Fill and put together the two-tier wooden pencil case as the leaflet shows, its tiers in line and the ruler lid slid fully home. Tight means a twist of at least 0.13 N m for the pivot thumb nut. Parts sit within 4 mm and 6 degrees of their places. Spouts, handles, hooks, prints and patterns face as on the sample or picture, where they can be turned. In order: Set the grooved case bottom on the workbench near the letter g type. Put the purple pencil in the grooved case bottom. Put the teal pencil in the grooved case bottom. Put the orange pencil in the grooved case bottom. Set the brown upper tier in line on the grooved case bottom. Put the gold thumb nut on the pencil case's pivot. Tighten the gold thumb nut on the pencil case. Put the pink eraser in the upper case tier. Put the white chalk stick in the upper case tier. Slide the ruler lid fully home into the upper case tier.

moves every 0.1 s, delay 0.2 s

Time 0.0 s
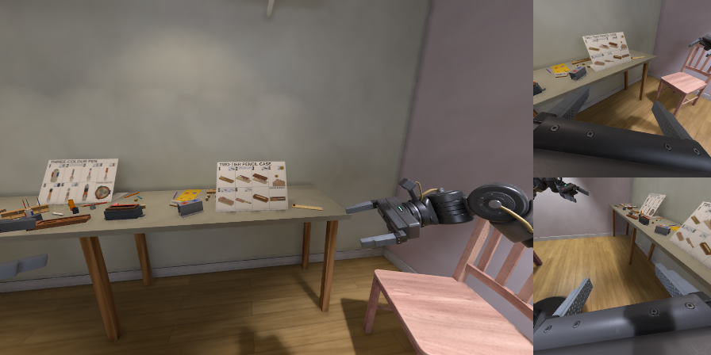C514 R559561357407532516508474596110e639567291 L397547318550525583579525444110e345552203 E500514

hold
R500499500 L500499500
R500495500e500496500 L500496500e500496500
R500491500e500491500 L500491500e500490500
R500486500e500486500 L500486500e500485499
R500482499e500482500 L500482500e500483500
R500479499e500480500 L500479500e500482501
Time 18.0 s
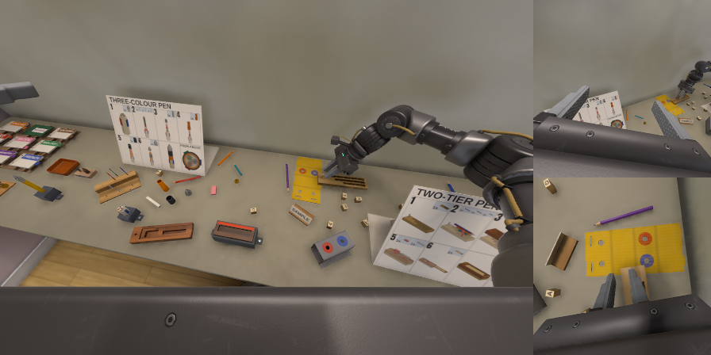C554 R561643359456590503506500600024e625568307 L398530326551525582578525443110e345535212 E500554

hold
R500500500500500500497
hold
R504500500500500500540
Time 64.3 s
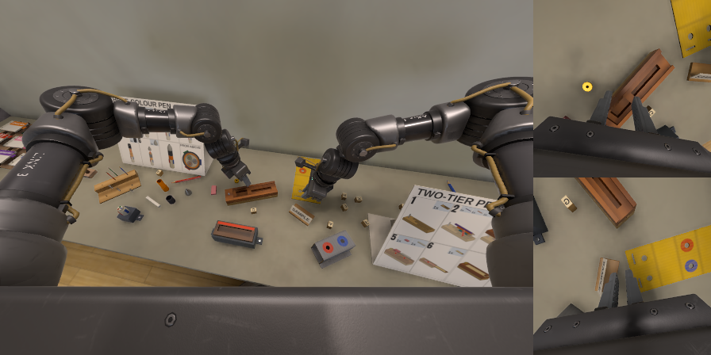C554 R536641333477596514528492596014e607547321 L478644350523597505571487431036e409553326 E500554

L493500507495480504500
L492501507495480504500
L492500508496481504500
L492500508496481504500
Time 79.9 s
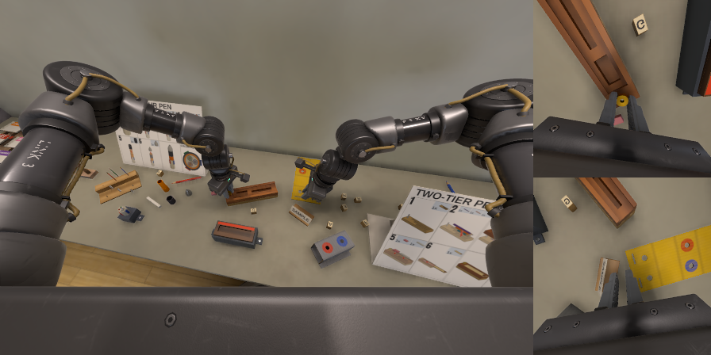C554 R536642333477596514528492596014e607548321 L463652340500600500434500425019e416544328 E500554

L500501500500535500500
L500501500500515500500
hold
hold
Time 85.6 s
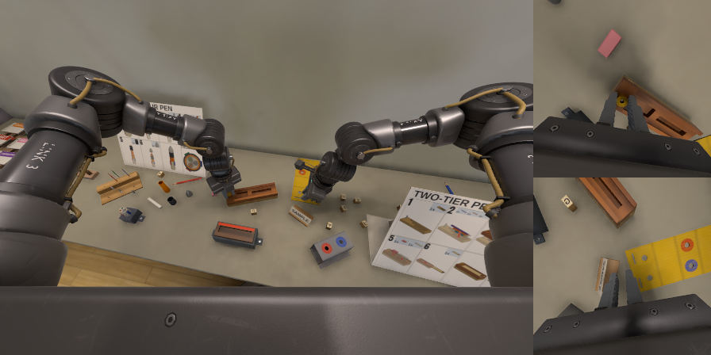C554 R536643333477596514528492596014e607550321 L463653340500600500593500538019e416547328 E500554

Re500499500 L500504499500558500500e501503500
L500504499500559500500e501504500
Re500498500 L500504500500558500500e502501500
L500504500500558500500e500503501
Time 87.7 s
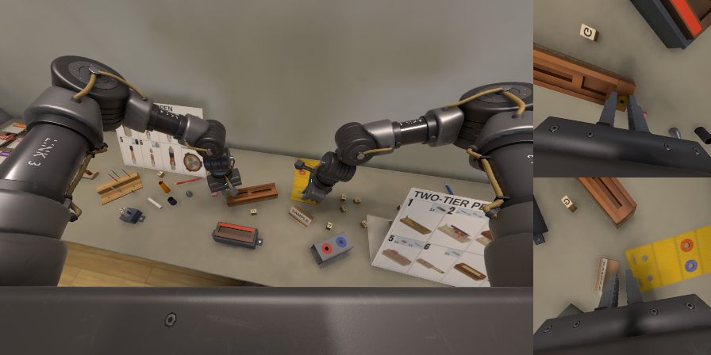C554 R536644333477596514528492596014e606549321 L463654339500600500406500467021e419543328 E500554

L499500500500488500500
L499500500500467500500
L500500500500450500500
L500500500500444500500
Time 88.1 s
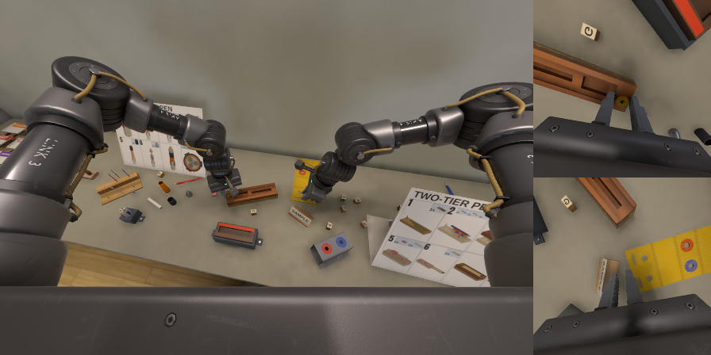C554 R536644333477596514528492596014e606549321 L463654339500600500408500462027e419543328 E500554

L500499500500443500500
L500499500501443500500e494509499
L501500500501443500500
L500500499500443500500
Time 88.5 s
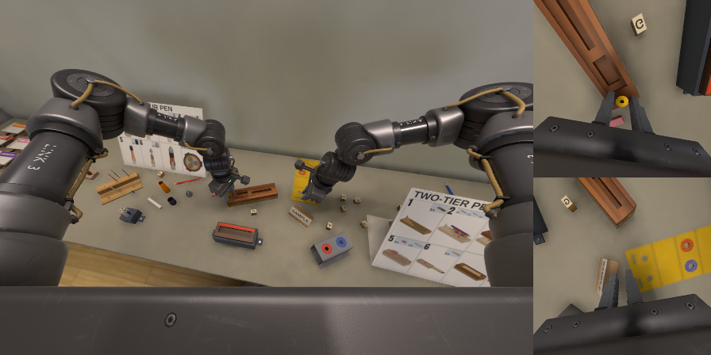C554 R536644333477596514528492596014e606549321 L463654339500600500468500405027e415549327 E500554

L500500500500443500500
L500500500500443500500
L500500500500444500500e495510498
L500500499500444500500
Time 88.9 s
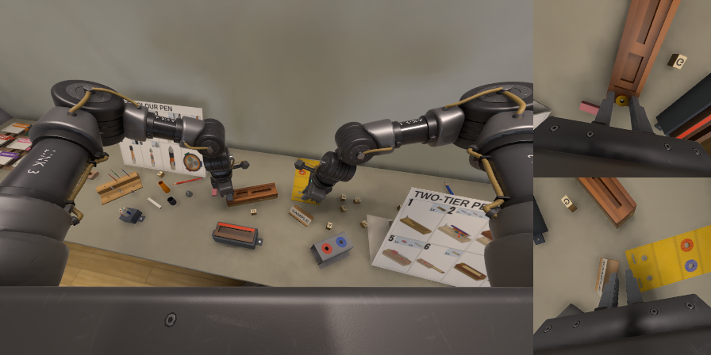C554 R536644333477596514528492596014e606549321 L463654339500600500538500407027e413553327 E500554

L500499500500444500500
L500500500500443500500
L500500500500443500500e496509498
L500500500500443500500
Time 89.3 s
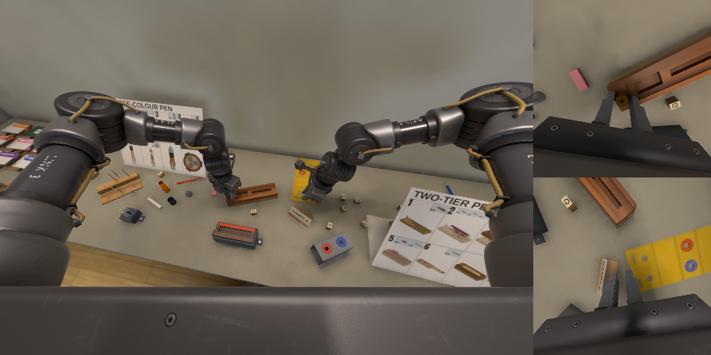C554 R536644333477596514528492596014e606549321 L463654339500600500592500461027e411557326 E500554

L500499500500444500500e502498501
L500499500500443500500
L501499500501443500500e501502500
L500501499500444500500e502497501
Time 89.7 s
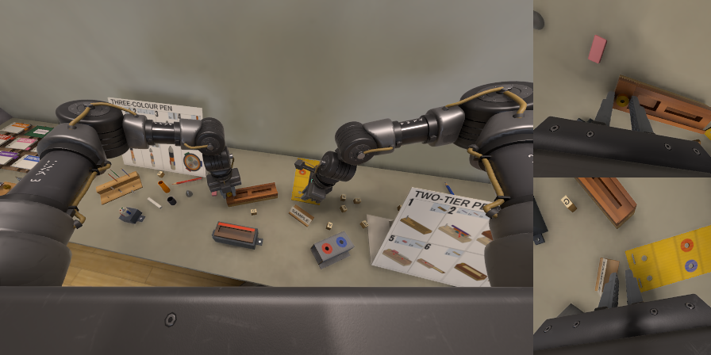C554 R536643333477596514528492596014e607549321 L463653339500600500592500540027e410559325 E500554

L500500500500444500500
L500499500500443500500e500499500
L500500499500444500500e500498500
L499500500500444500500
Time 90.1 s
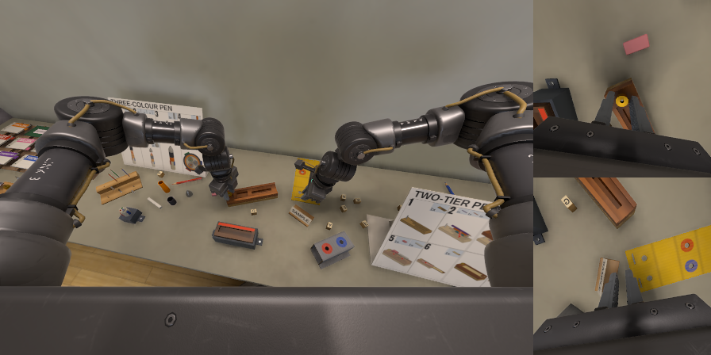C554 R536643333477596514528492596014e606549321 L463653339500600500524500597027e410559326 E500554

L500500500500444500500e500500500
L500499500500443500500e502498501
L500499500500455500473
L500501499500477500500
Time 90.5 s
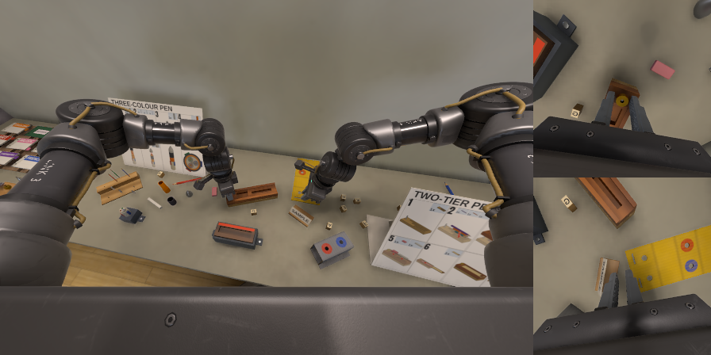C554 R536644333477596514528492596014e606549321 L463653339500600500447499585027e410559326 E500554

hold
hold
L500501500500512500500
L500502500500534500500
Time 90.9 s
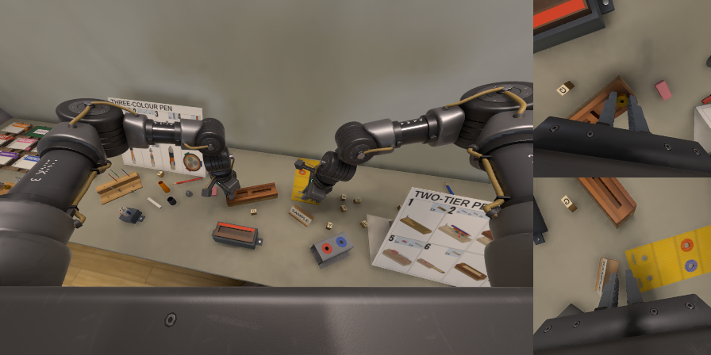C554 R536643333477596514528492596014e606549321 L463653339500600500424499565020e410560326 E500554

L500503500500550500500e504492502
L500503500500557500500
L500504500500557500500
L500504500499557500500e505491502
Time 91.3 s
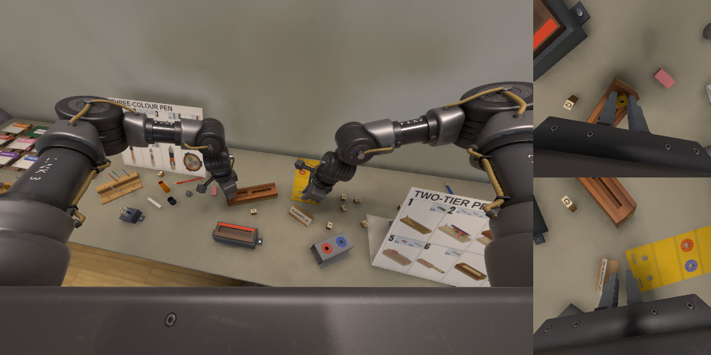C554 R536643333477596514528492596014e606549321 L463654339500600501455499589019e411558326 E500554

L500504500500557500500e508489503
L500504500500558500500e508490503
L500504500500558500500e508491503
L500504499500558500500e508490503
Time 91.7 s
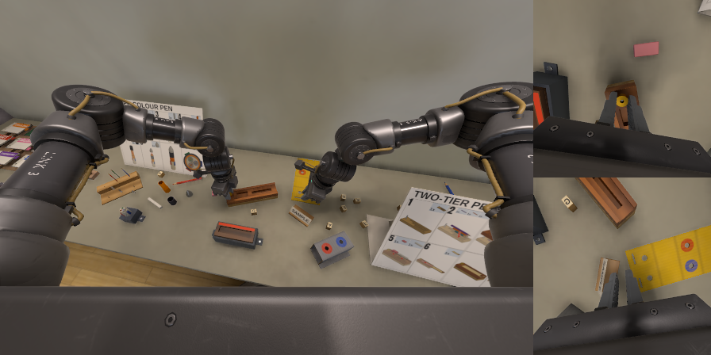C554 R536644333477596514528492596014e606549321 L463654340500600500542500591019e413552327 E500554

L500504499500557500500
L500504499500557501500
Re500499500 L500504499500558501500e504499501
Re500499501 L500504499500558500500e502501500
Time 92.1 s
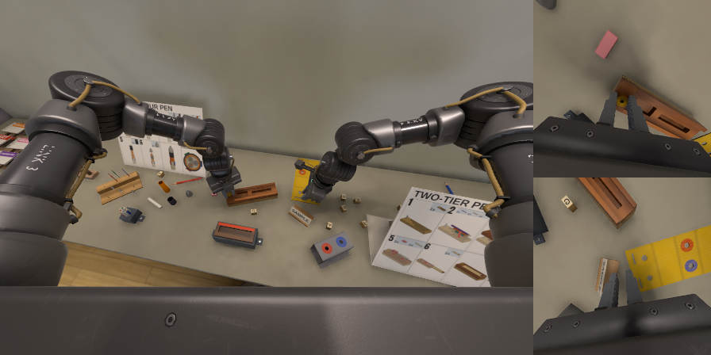C554 R536643333477596514528492596014e606549321 L463654340500600500594500533019e416547328 E500554

L500504499500557500500e500501501
L500504499500558500500e501503500
L500504499499558500500e501501501
Re500501501 L499504499500558500500e499505500
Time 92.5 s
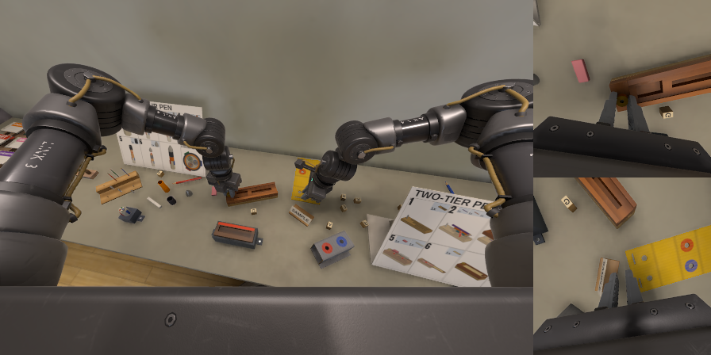C554 R536643333477596514528492596014e606548321 L463653340500600501593500464019e416546328 E500554

Re500500500 L499504499500558500500e501502500
L499504500500557501500e500504501
L499504500500557501500e501503501
Re500500501 L499504500500557500500e499506500
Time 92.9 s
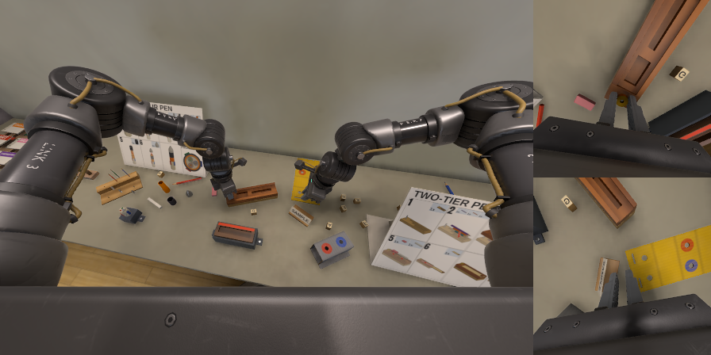C554 R536643333477596514528492596014e606549321 L463654340500600501538500407019e416546328 E500554

L499504500500558500500e499503500
L499503500500558500500
L499502500500557501500
L499501500500557501500
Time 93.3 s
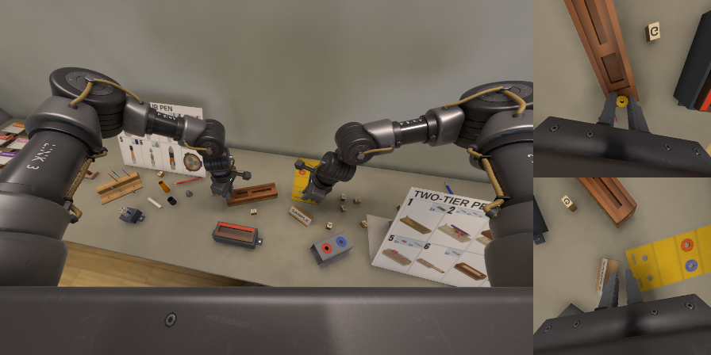C554 R536643333477596514528492596014e606549321 L463654340500600500459501409019e416547328 E500554

L499501500500546500500
L499501500500524500500
hold
hold
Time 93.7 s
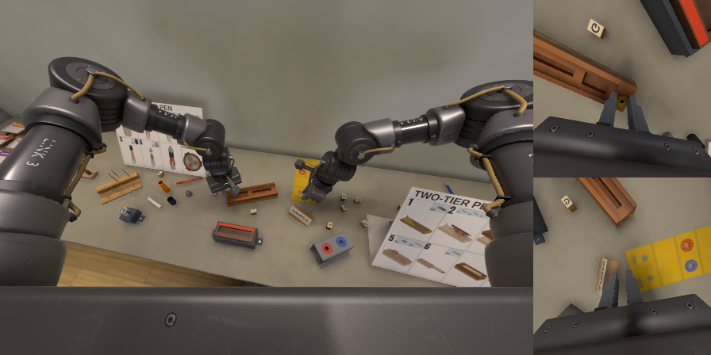C554 R536643333477596514528492596014e606548321 L463653339500600500408500461019e418543328 E500554

L500501500500500500510
L500501500500500500508
hold
hold
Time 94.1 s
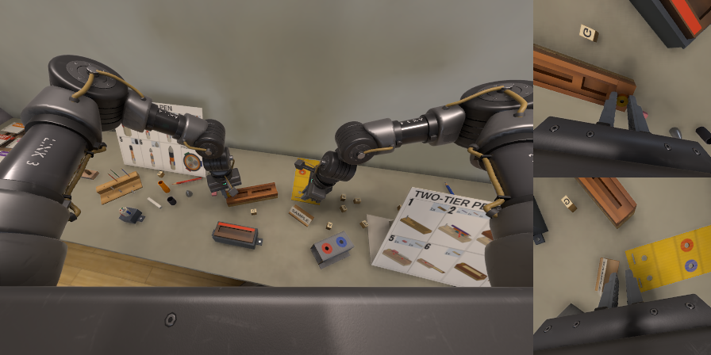C554 R536643333477596514528492596014e606548321 L463654339500600500405500468019e418543328 E500554

L500500500500496500500
L500499500500477500500
L499499500500457500500
L500500500500446500500
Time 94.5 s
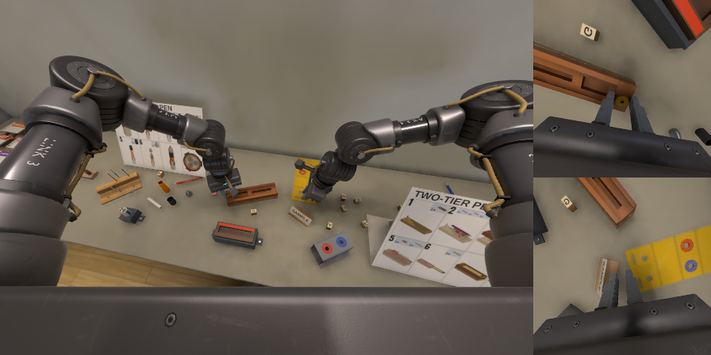C554 R536643333477596514528492596014e606548321 L463654339500600500407500463027e418543328 E500554

L500500500500444500500
L500500500500444500500
L500500500500444500500e495509499
L500500500500444500500
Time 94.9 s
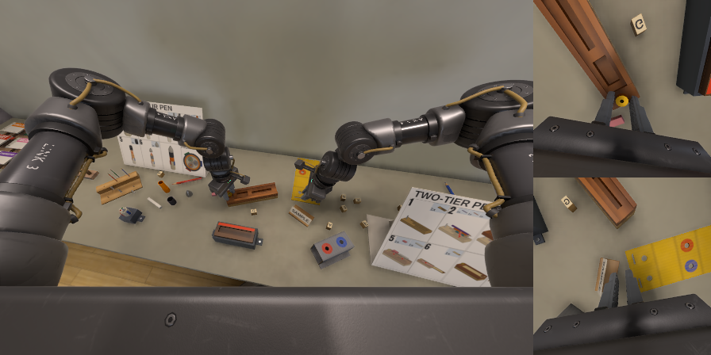C554 R536643333477596514528492596014e606548321 L463654339500600500458500409027e416547328 E500554

L500500500500443500500
L500500500500443500500
L500500499500444500500
L500500500500444500500
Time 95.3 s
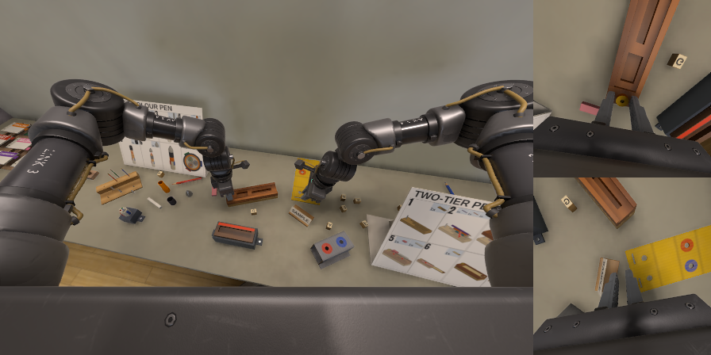C554 R536643333477596514528492596014e606548321 L463654339500600500546500411027e412553327 E500554

L500500499500443500500e496510498
L500500500500443500500
L500500500500444500500
L500500500500443500500
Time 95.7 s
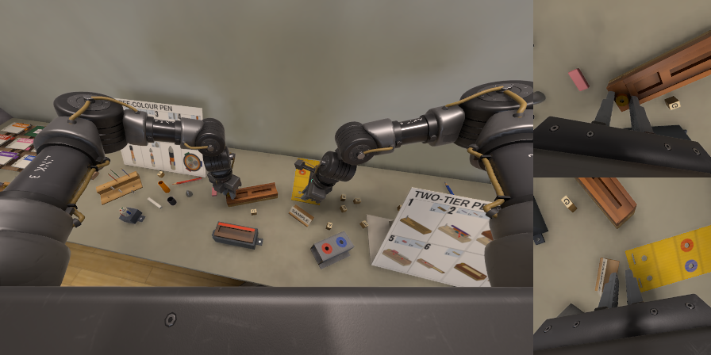C554 R536644333477596514528492596014e606549321 L463654339500600500592500462027e411557326 E500554

L500500500500443500500e500501500
L500500500500443500500e501496501
L500499500500444500500
L500499500500443500500e502498501
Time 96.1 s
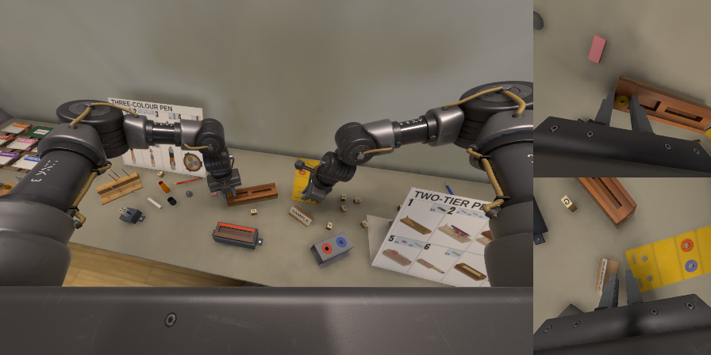C554 R536644333477596514528492596014e606549321 L463654339500600500587500549027e410559326 E500554

L499500500500444500500
L500500500500444500500e501502500
L500500499500444500500e500499500
L500499500500444500500e502497501
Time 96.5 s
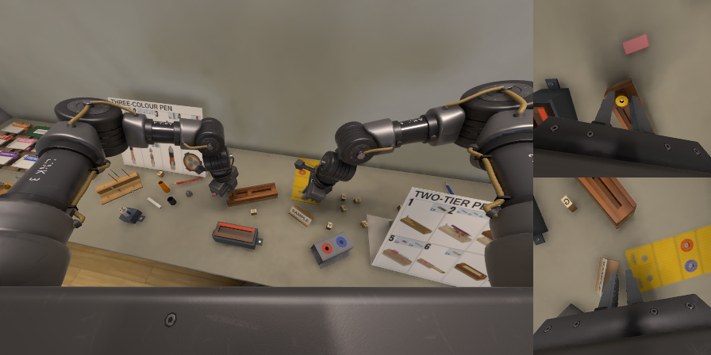C554 R536643333477596514528492596014e606549321 L463653339500600500535500594027e410559326 E500554

L500500500500444500500
L500500500500444500500e500500500
L500500500500447500473e500499500
L500500500500466500500
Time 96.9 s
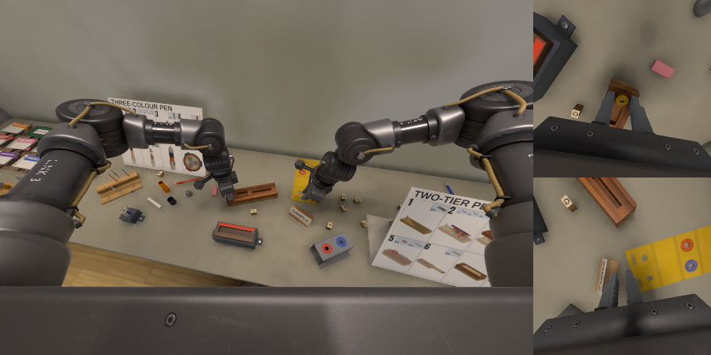C554 R536643333477596514528492596014e606549321 L463654339500600500457500590027e410560326 E500554

L500501499500486500500
hold
L500502499500504500500
L500502499499522500500
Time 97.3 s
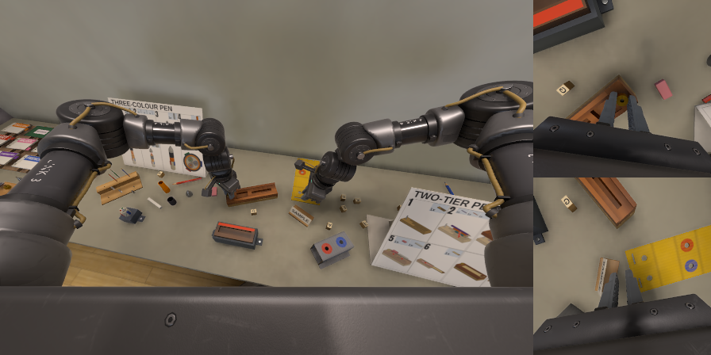C554 R536644333477596514528492596014e606549321 L463654339500600501424499565019e410560326 E500554

L500503499499543500500e504492502
L500504499500554500500
L500505499500557500500
L500506499500557500500
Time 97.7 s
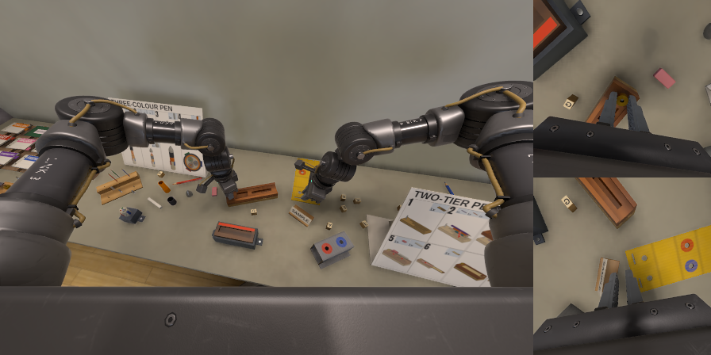C554 R536643333477596514528492596014e606549321 L463654340500600501464500593019e411557326 E500554

L500507499500557500500e508492503
L500508499500557500500
L500509499500557501500
L500509499500558501500
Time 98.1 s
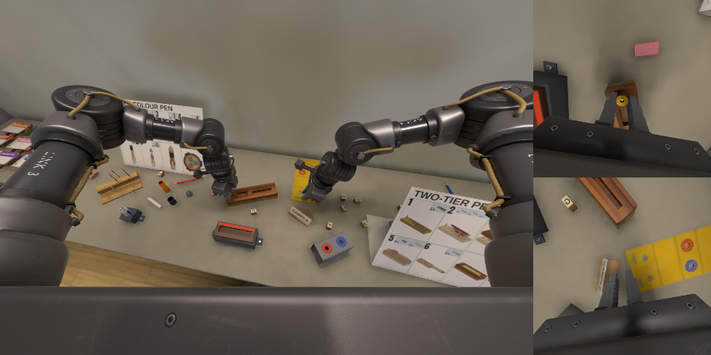C554 R536643333477596515528492596014e606549321 L463653340500600501532499595019e412554327 E500554

L500509499499558500500e508494502
L500509499499557500500e509493503
L500509500499557500500e508495502
Re501501500 L500509500499557500500e503503501
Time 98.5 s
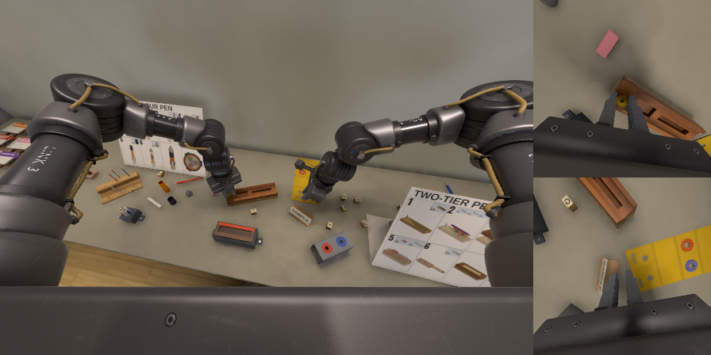C554 R536643333477596515528492596014e606549321 L463654340500600501594500534019e415548328 E500554

L500508500499557500500e502504501
Re501500500 L500508500500557500500e499507500
L500508500500558500500e501505501
L500508500500557500500e499508500
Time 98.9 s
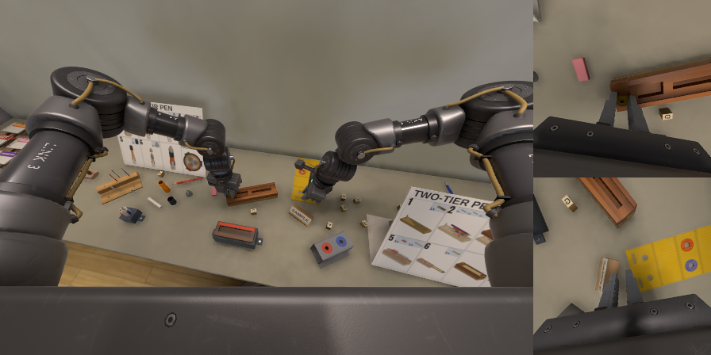C554 R536643333477596515528492596014e606549321 L463654340500600500594500467019e416547328 E500554

L500508500499557500500e501506501
L500508500499557500500e501507501
L500508499499557500500e501506501
L500508499500557500500e501505501
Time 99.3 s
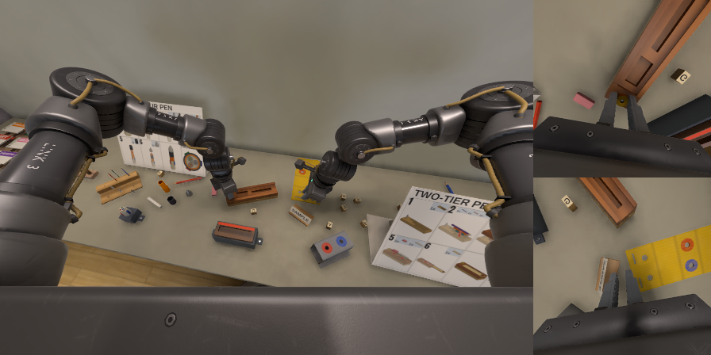C554 R536643333477596515528492596014e606549321 L463654340500600500542500409019e416547328 E500554

L500508499500556500500e500507500
L500508499499552500500
L500508499499545500500
L500508499499536500500
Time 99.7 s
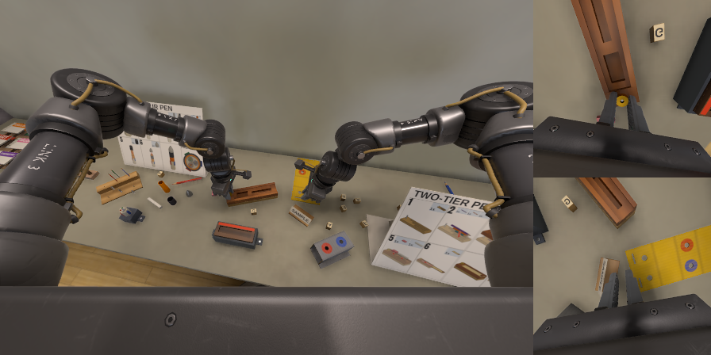C554 R536643333477596514528492596014e606549321 L463654340500600501459501409019e416548328 E500554

L500508499499527500500
L500508499500516500500
L500507499500508500500
hold
